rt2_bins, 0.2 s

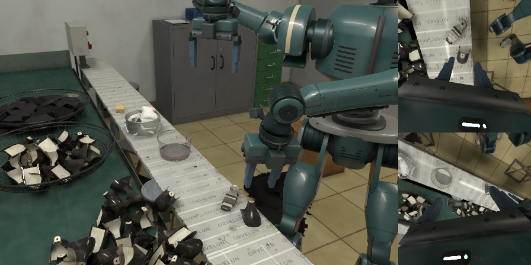R 269 -379 1059, 0 0 -100, 0 100 0, 110. L 448 -175 855, -11 -19 -97, -57 82 -10, 46. Camera 1084 -10 1278, -81 -41 -42, -45 89 1

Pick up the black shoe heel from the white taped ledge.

0 128 128 128 128 128 128 0 129 123 114 126 129 137 148
